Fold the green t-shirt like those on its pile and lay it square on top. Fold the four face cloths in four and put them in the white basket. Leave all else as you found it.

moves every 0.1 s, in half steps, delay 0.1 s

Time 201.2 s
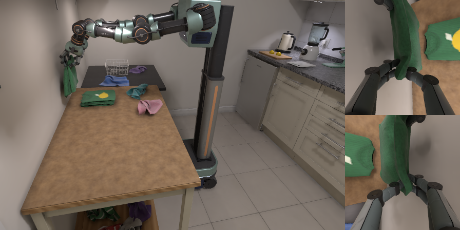C530 R347590570455582464423444468001t500498644i512515648m488517646e449538618 L357590537452587510588546512002t500505644i512488648m488484645e465541531

R533512509504498488500 L532514506500500493500
R533514509503498490500 L534516508500500493500
R535512510503500492500 L532514506
R535512510503500492500 L532514506500500497500
R534512508503500492500 L533512509501500496500
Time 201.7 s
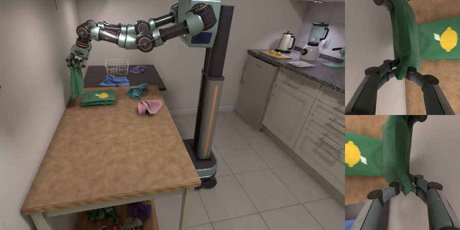C530 R355595572464587466419453465001t500498644i512515648m488517646e452546618 L364595538458590510590541512002t500505644i512488648m488484644e469551533

R533512509502500494500 L533512509
R532512511502498494500 L531512508500502497500
R532512511502498494500 L531512508501502496500
R531512508 L530512507502500497500
R531514508501500496500 L531514508502500497500
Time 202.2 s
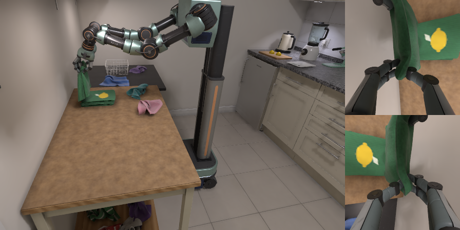C530 R363599575470590468416459464001t500498644i512515648m488517646e456556619 L372599541461591511592538511002t500505644i512488648m488484644e474560536

R531512508 L531512508504502495500
R530512510502500497500 L531512508504502495500
R531514508502500497500 L530514507502502497500
R531514508 L530516507504502495500
R529516508501500498500 L530516507506502492500
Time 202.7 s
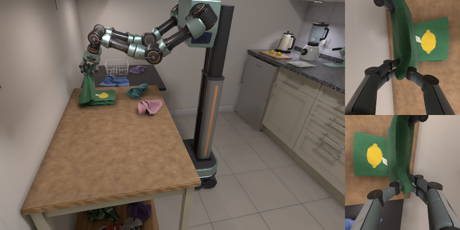C530 R371603577473591469415462463001t500497644i512515648m488517646e462564618 L380603543464592514593534512002t500505644i512488648m488484644e479567538

R527518507 L528516506506502492500
R525518506501500498500 L525518506506502492500
R521516505 L519514504506500495500
R516510505501500498500 L516510502505500496500
R510504503
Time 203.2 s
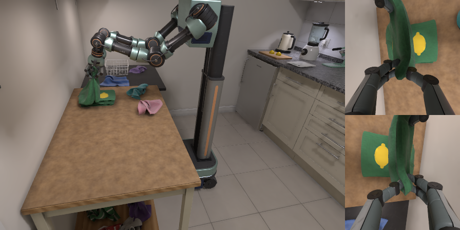C530 R377608578474592470415463463001t500497644i512515648m488517646e468571618 L387608545470593520595528512002t500505644i512488648m488484644e482571537

L504500501
R502498501
hold
hold
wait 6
R498492499 L497494498
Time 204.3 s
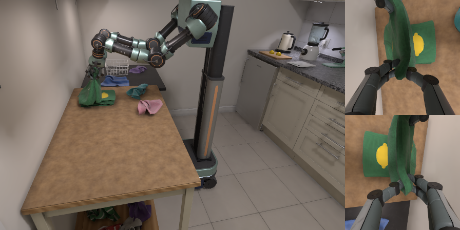C530 R378609579475592470414464463001t500497644i512515648m488516646e468572618 L388609545471593521596527512002t500505644i512488648m488484644e483572537

R492486497 L491490496496500502500
R485480497497500500500 L484484495495500504500
R481478496 L481480496495500506500
R479476495 L479478495495500506500
R479474495499502502500 L479480495495500506500
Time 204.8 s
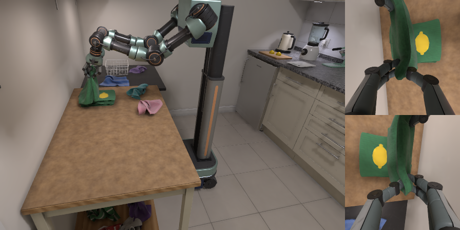C530 R374605578475592469414464463001t500497644i512515648m488517646e465568619 L383606544468593518595530512002t500505644i512488648m488484644e480569537

R479474495 L479480495494500505500
R479474495 L479480495494500505500
R481474496499500502500 L479478495495500506500
R481474496 L480480493496500505500
R480472493499500502500 L480478493
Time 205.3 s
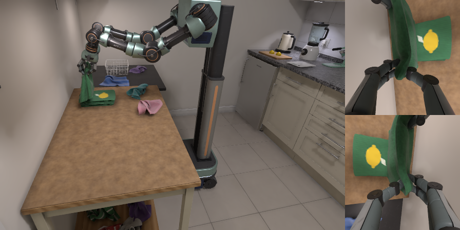C530 R368599576473591468414463464001t500497644i512515648m488517646e459560618 L376601542463592513593535510002t500505644i512488648m488484644e477564537

R480472493 L480478493499500502500
R482474494499500502500 L482480494
R481474496 L482480494499498502500
R481476496 L484480495
R481474496500500503500 L482478494500500503500
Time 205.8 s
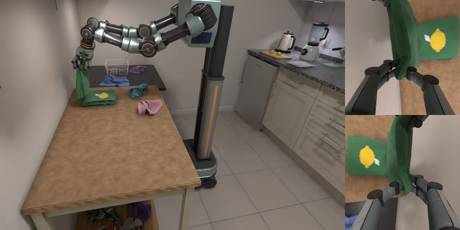C530 R361593574473591468415462464001t500497644i512515648m488517646e453551618 L370596540462592512592537511002t500505644i512488648m488484644e472557535

R482474494 L480478493500500503500
R480474493 L480480493499500502500
R479476495498500506500 L480480493498500503500
R482478497496500512500 L480480493496498505500
R482482497495500514500 L479480495496498505500
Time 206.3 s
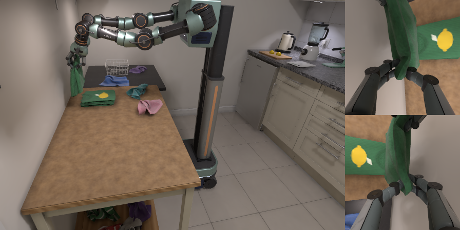C530 R354587572469589467416458465001t500498644i512515648m488517646e448534618 L363591538460591511591539511002t500505644i512488648m488484645e467547532

R482482494495502514500 L479482495496498505500
R487484498496502512500 L485484494496498505500
R494488498499500509500 L494488495498500503500
L500492497
hold
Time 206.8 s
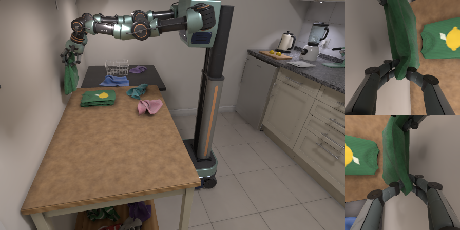C530 R348583570460585465421449466001t500498644i512515648m488517646e447530618 L357588537457590508590542511002t500505644i512488648m488484645e463535531

hold
hold
hold
hold
hold
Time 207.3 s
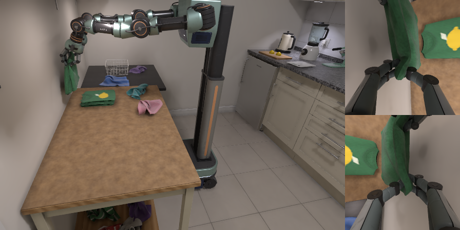C530 R348584570460585465421449466001t500498644i512515648m488517646e447529618 L357588537457590508590542511002t500505644i512488648m488484645e463532531

hold
hold
hold
hold
hold
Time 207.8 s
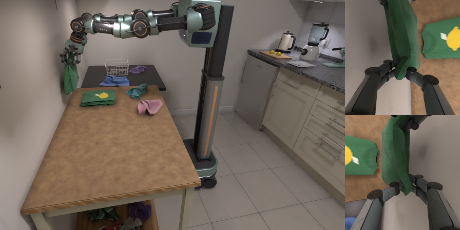C530 R348584570460585465421449466001t500498644i512515648m488517646e447529618 L357588537457590508590542511002t500505644i512488648m488484645e463532531

hold
hold
hold
hold
hold
R514500505 L514502501
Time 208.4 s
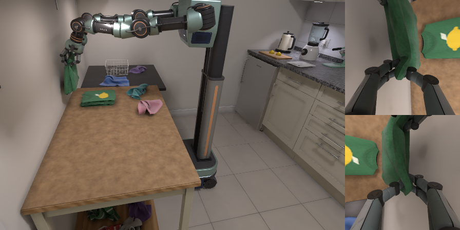C530 R348584570460585465421449466001t500498644i512515648m488517646e447529618 L357588537457590508590542511002t500505644i512488648m488484645e463532531

R522506507501500496500 L522506504
R529512508503500492500 L528512506502500497500
R531510508503500492500 L531514505
R536516509503500490500 L535516506502502497500
R535516510503500490500 L534518508501502496500
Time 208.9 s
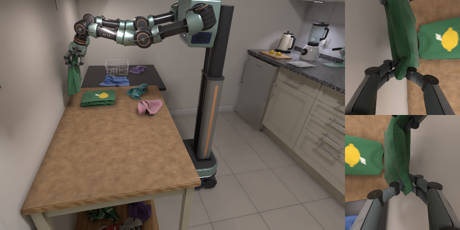C530 R353587571465587466418454466001t500498644i512515648m488517646e449539618 L362592538458590510591541511002t500505644i512488648m488484645e466545532

R535516510503502492500 L531516508501502496500
R533518509502502494500 L530516507
R533518509499500494500 L530518507
R533516509499500494500 L531518508500502497500
R531516508501500496500 L529516508
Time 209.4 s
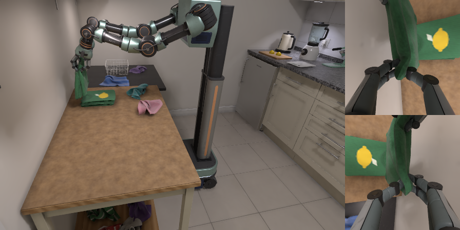C530 R361592574471590467415460466001t500497644i512515648m488517646e453550618 L370597540461591511592538511002t500505644i512488648m488484644e472556535

R531516508501500496500 L530516507501502498500
R533516509 L530516507502502497500
R533514509500502497500 L530514507502502497500
R533514509501502496500 L530514507502504497500
R530514510 L530514507502504497500
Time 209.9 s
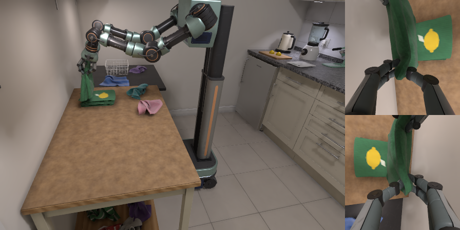C530 R369597576474591468413463467001t500497644i512515648m488516646e459560618 L378602542464592513593535509002t500505644i512488648m488484644e477564537

R530516510500502497500 L529516508504504495500
R530518507500502497500 L527516507504502495500
R530518507 L528518506505502496500
R530518507501500496500 L527518507508504496500
R529520508501502496500 L525520506506504495500
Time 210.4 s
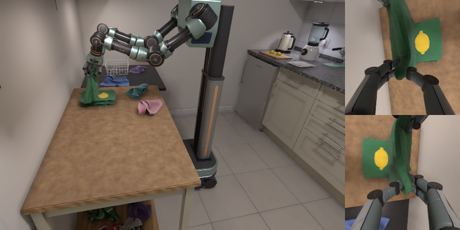C530 R377603578475592468412465467001t500497644i512515648m488516646e465568618 L385607544467593518595532508002t500505644i512488648m488484644e481570538

R527520507500502497500 L522520504506504495500
R521518505500500497500 L520516503506504495500
R515512503500500497500 L516510502
hold
R506500502
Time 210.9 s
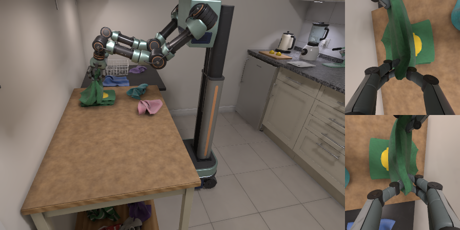C530 R382607579478592468411468468001t500497644i512515648m488516646e470573619 L389612545472593524596528507002t500505644i512488648m488484644e484573537

hold
hold
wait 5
R506502502498500499500 L506504502503502500500
R509510504 L510510503504502498500
R515518506498500496500 L515518503504502498500
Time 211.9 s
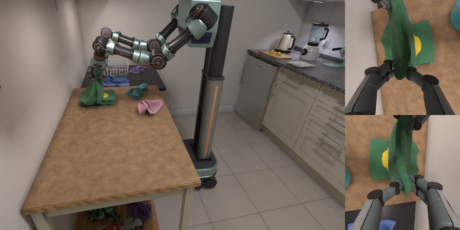C530 R383608580478592468411468468001t500497644i512515648m488516646e470574619 L390612546472593525596527507002t500505644i512488648m488484644e484573537

R518522506496502495500 L516522505504504498500
R520526507496502495500 L519524504505504496500
R520528507496500495500 L519524504505504496500
R518528506496500495500 L516526505505504496500
R518526506496500495500 L515526503505504496500
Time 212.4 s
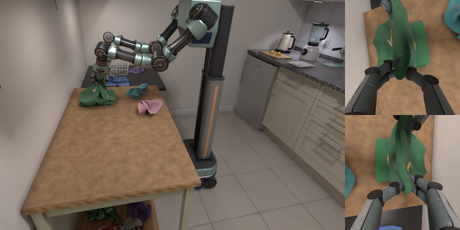C530 R387616581482592465409471470001t500497644i512515648m488516646e473577621 L394619547476592530597524505002t500505644i512488648m488484644e487576536

R518526506496502495500 L515524503
R518528506496502495500 L515524503503502500500
R516526505 L515522503503504500500
R516528505498500496500 L515524503
R516528505496502495500 L513524502501504498500
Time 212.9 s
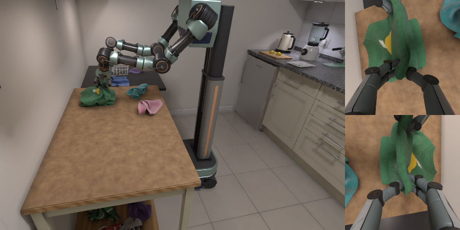C530 R392624582486592462408474472001t500497644i512515648m488516645e476581623 L397626548478592533597522503002t500505644i512488648m488484644e490579535

R514528505 L512524504503504500500
R514528505498502499500 L510524503503502500500
R515528503498500496500 L513524502501502498500
R513528502 L513524502501502498500
R512528504498502499500 L512524501501502498500
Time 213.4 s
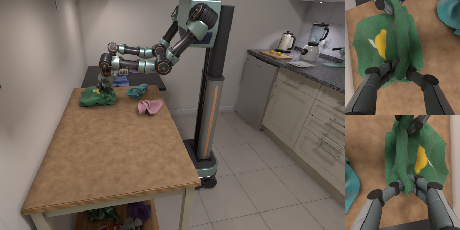C530 R395632583489591460407477473001t500497644i512515648m488516645e479583625 L400634549480591535598521501002t500505644i512488648m488484644e492580534

R510524503 L509518501
R508516503 L507512500
R504506501501500498500 L504506501
hold
hold
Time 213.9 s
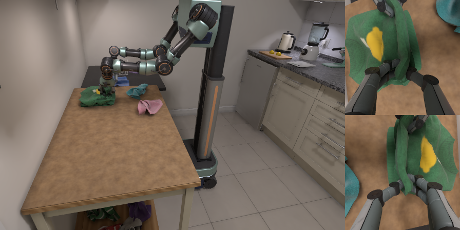C530 R397637584489591460406478474001t500497644i512515648m488516645e481584626 L402638549481591536598521500002t500505644i512488648m488484644e493581534

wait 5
R500498500
hold
hold
hold
R503498502 L504496501501500498500
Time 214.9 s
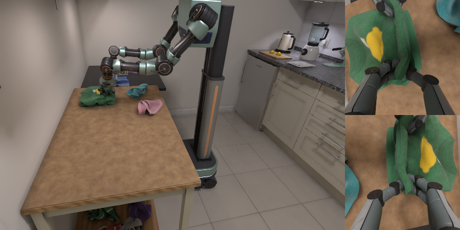C530 R397637584489591460406478474001t500497644i512515648m488516645e480584626 L402638549481591536598521500002t500505644i512488648m488484644e493581534

R506496505502498501500 L506494502
R510494507504498501500 L508494506501500496500
R511492508506498499500 L511492508500500493500
R512494507506498499500 L514492508500500493500
R515496506504498498500 L515494506499500494500
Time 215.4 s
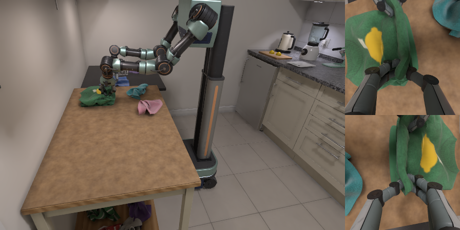C530 R398636585490592463406478472001t500497644i512515648m488516645e482585626 L404637550484592536599516501002t500505644i512488648m488484644e493581535

R515498506502498497500 L516498505500500493500
R515498506501498496500 L515498506502502494500
R512498504 L512498504502502497500
R509500501500500497500 L510498503502500497500
R506500502 L507498500501500498500
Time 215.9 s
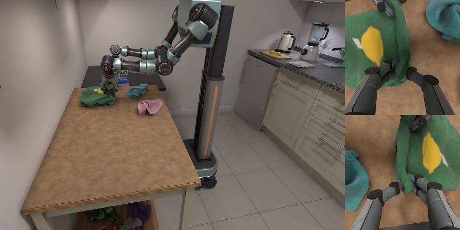C530 R401636586493593464406481470001t500497644i512515648m488516645e483586626 L407637552489592537599512501002t500505644i512488648m488484644e493581536

hold
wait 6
R504498501t500520487i500477489m500484493 L504498501t500478486i500525488m500512495
R504496501t500505495i500489494m500493497 Lt500494495i500511494m500504499
R504496501t500484500i500504498m500505500 L506496502t500514500i500493498m500494501
R504496501t500476501i500511499m500510501 L506496502t500522501i500486498m500490502
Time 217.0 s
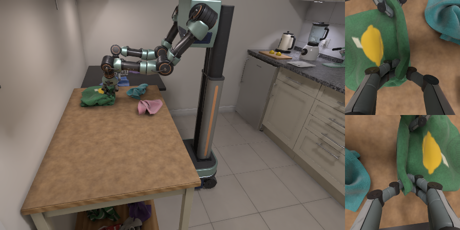C530 R402636587493593464406482471001t500497644i512514647m488516645e484586626 L408637552489592538599511501002t500505644i512488648m488484644e494582536

R506498502t500475502i500514500m500512502 L506496502t500523501i500484499m500489502
Rt500484502 L506496502t500515501
R504496501t500495501i500504501m500503501 L506496502t500505500i500495500m500497501
R504494501t500501500 Lt500499500
R504496501t500501500i500499500m500499500 L506496502t500497500i500502500m500502500
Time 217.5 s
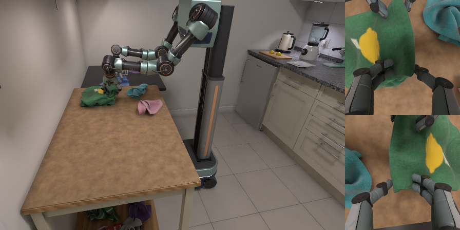C530 R403636587493593464406482471039t500471646i512527647m488527647e484586626 L409636552489592538599511500039t500529645i512473646m488474646e495583536

R504496501t500505499i500496499m500495499 Lt500493498i500506499m500506498
Rt500508498i500494498m500493498 L504498501t500489497i500509498m500509498
R503498500t500506499i500496499m500495499 Lt500492498i500507499m500507499
Lt500497500i500503500m500503500
hold
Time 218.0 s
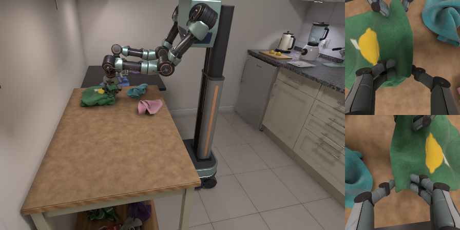C530 R403636587493593464406482471026t500478644i512522646m488521646e485587626 L409636552489592538599511500022t500519643i512480645m488481645e495583537

R503498502t500499501 L504498501t500502502m500500501
R511496505496498499500i500500501 L514496501504500501500
R519494511494498498500t500498501m500500501 L526492499506500502500t500502501i500499501m500499501
R525482520494500498500t500499500 L536480494506500502500t500501500i500500501
R526470529494500498500 L540468492506500502500
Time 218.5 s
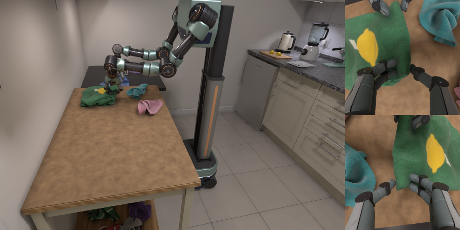C530 R406635588495592461406482470027t500477645i512522646m488521646e486588628 L413635552489591540599512501024t500521645i512480646m488481646e498585536

R520460530t500496500i500503500m500504500 L535460486
R512454528500500500500i500504500m500505500 L527458480500500500500t500504500i500496500m500495500
R500454530507504500500 L524462471494502501500t500506500i500494500m500494500
R494464525510506500500 L520474470490502500500
R496482512 L510488483493502500500
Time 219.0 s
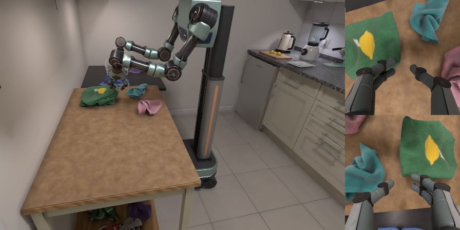C530 R408624597494592462406482472035t500473645i512525647m488525647e488590633 L421625546487591540599514500032t500525645i512477646m488476646e505589535

R500494503502500501500
Lm500499500
hold
R500496503 L505498496
R495492511504502501500 L510496483496502502500
R486488519509504501500 L519492464490502503500
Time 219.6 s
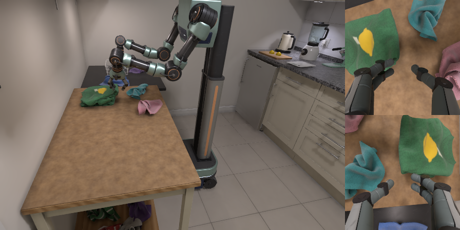C530 R408623598493593464406482472036t500473645i512526647m488526647e488590633 L422624545488592538599513499036t500527645i512474646m488474647e505589534

R477482528513506502500 L529490447486502502500
R471478536515508503500 L534490436484504501500
R469476542516508505500 L535488432483506503500
R470478540518506503500 L535488432485504504500
R469478539518508503500 L536488430482504504500
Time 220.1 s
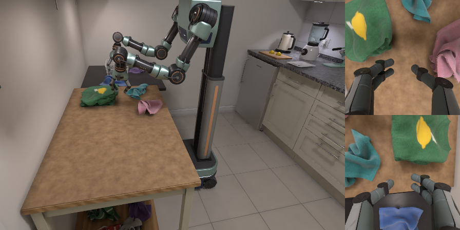C530 R401618606489596476404483476036t500473645i512526647m488526647e482587634 L429622530487595527599515494036t500527645i512474646m488474647e511592528

R471478536515508503500 L536490434483504503500
R479482529512506501500 L527492450488504503500
R485488521509504501500 L519494464492504501500
R495494511 L509496484
hold
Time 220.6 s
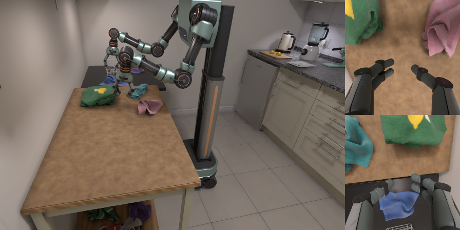C530 R394614615487598489403485479036t500473645i512526647m488526647e475583635 L436620514484598515598517488036t500527645i512474646m488474647e518594517

hold
hold
hold
B498499500
B490494499
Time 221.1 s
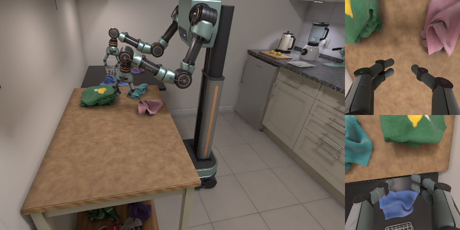C530 R393614616486598489403484479036t500473645i512526647m488526647e476583635 L436620514485598515598517488036t500527645i512474646m488474647e518594516

B479488498
B473485498
B477488499
hold
hold
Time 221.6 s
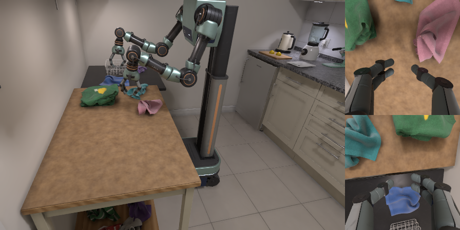C530 R404613624486598489403484480036t500473645i512526647m488526647e485583643 L446619522484598514598517488036t500527645i512474646m488474647e527594524

hold
L491504491500500500500
hold
hold
hold
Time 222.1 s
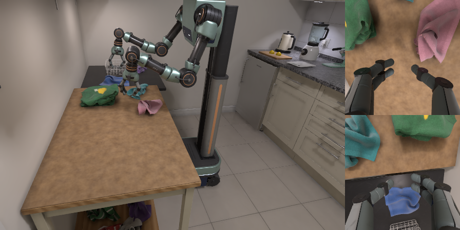C530 R401614623487599489403485480036t500473645i512526647m488526647e484583643 L444621520485598514598517488036t500527645i512474646m488474647e526594524

L502500501
hold
hold
R501502491497496500500t500496500i500504500m500504500 L492498507503498500500t500504500i500496500m500496500
R505506484494492498500 L483498517507496500500
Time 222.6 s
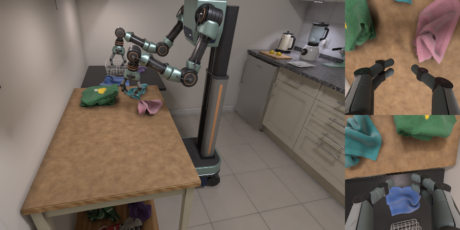C530 R402614623486598489403484480036t500473645i512526647m488526647e485583643 L444620521485598514598517488036t500527645i512474646m488474647e527594524

R503514472490488497500 L470500528512494501500
R500518463487486498500 L459504532513492499500
R501520458487484498500 L454506536516490499500t500500501i500499500
R502518460487484498500 L457508538514490501500
R502518460487484498500 L462508539514490501500
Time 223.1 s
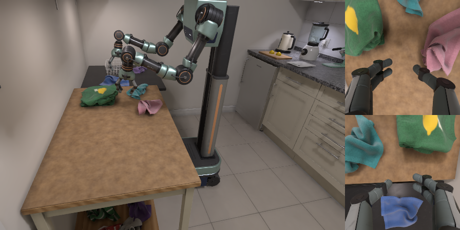C530 R402618615490597479406484470043t500469645i512530647m488530647e484582641 L435621529484596524598517496044t500531645i512470646m488470647e519591527

R504518461488484496500 L463508540516492502500
R504518461491488499500 L463510540514492501500
R505520459493494500500 L464512543510494500500
R505520459 L465514544
R508520459500498500500 L467514545502498501500
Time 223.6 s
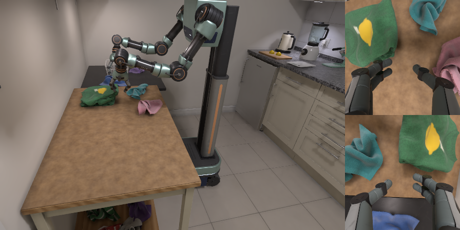C530 R403624603496595469410483461043t500469645i512530647m488530647e483581638 L424625540482592534598517506044t500531646i512470646m488470647e512588532

R508518459 L470516545
R508516461 L474518543
R508514469 L481514536
R507510478 L488508526
R503504490 L493504512
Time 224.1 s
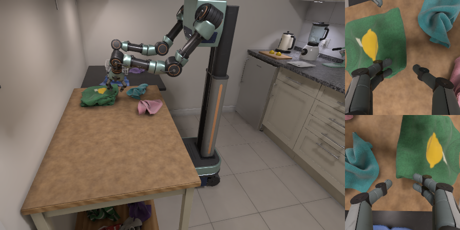C530 R404630592496595469410483460043t500469645i512530647m488530647e484579631 L416630552482592535598517506044t500531646i512470646m488470647e506584540

L499500504
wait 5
R503498502
hold
hold
hold
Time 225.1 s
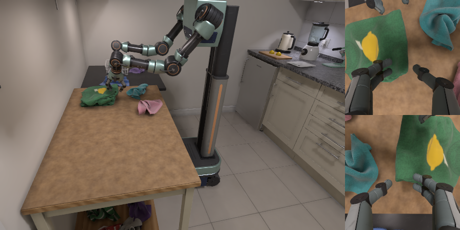C530 R405630591496595468410483460043t500469645i512530647m488530647e484579630 L415630553482592535598517507044t500531646i512470646m488470647e505584541

R504502498 L502502501
R506508495 L502508504
R510516493 L502516507
R509520491 L502522507
R506522492497502500500 L501524506
R505524494 L501524506
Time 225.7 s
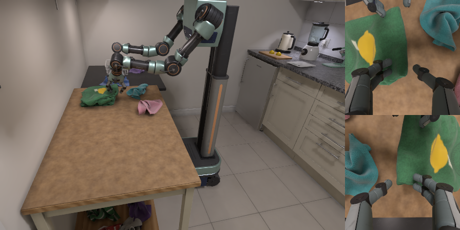C530 R406634590496595469410483460043t500469645i512530647m488530647e485580629 L415634554482592535598517507044t500531646i512470646m488470647e505584542

R502524494 L498522503
R498522493 L494520501
R496516495 L493516500
R494510498 L496512499
R497504500 L498506499500502500500
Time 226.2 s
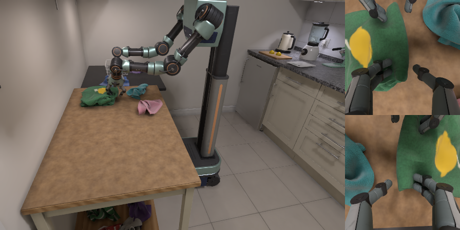C530 R405640588496594467410482461043t500469645i512530647m488530647e484579629 L413640555481592535598517506043t500531646i512470646m488471646e504583541

R500502500 Lm500498501
L503504500m500497501
hold
Ri500501500m500501500
Lm500496502
hold
Rt500502500i500498500m500498500 Lt500497499i500502500m500499501
Rt500505500i500495500m500496500 Lt500494499i500505500m500504500
L500504500t500494500
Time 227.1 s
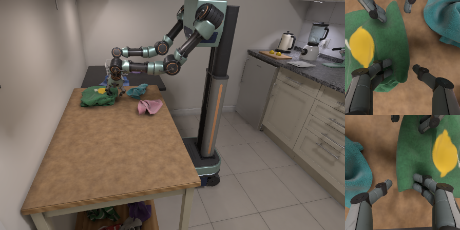C530 R405641588495594467410482461042t500470645i512529646m488529646e483578630 L413641555481592535598518506041t500530645i512471646m488472646e503583541

Rt500505500i500495500m500496500 Li500505500m500504500
Rt500505500i500495500m500496500 Lt500496500i500505500m500504500
Rt500505500m500496500 Lt500495500m500503501
Rt500505500i500495500m500496500 L506504499t500495500i500505500m500503501
Rt500505500i500495500m500496500 Lt500495500i500505500m500504501
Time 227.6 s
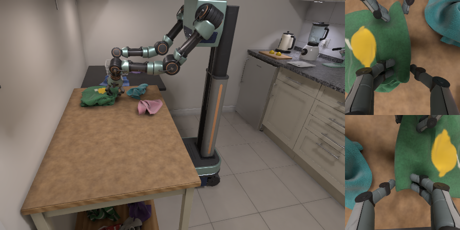C530 R404641588495594467410482461029t500478645i512523646m488524646e483578629 L412640555481592535598518506029t500522645i512478646m488475646e503582541

Rt500505500i500495500m500495500 Lt500495500m500504500
Rt500505500i500495500 Lt500495500i500505500m500505500
Rt500505500i500495500m500495500 Lt500495500i500505500m500505500
Rt500505500i500495500m500495500 Lt500495500i500505500m500501500
Rt500505500i500494500m500495500 Lt500495500i500505500
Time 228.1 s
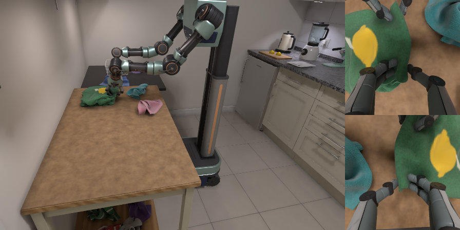C530 R404641588495594467410482461018t500484645i512518647m488521647e483578629 L412640555481592535598519506019t500515646i512483647m488476647e503582541

Rt500505500i500494500m500494500 Lt500495500i500506500
Rt500505500i500494499m500494499 Lt500494500i500506500
Rt500505500i500493499m500493499 Lt500494499i500507499m500501500
Rt500506500i500493499m500493499 Lt500494499i500508499
Rt500506499i500493499 Lt500494499i500508499m500501500
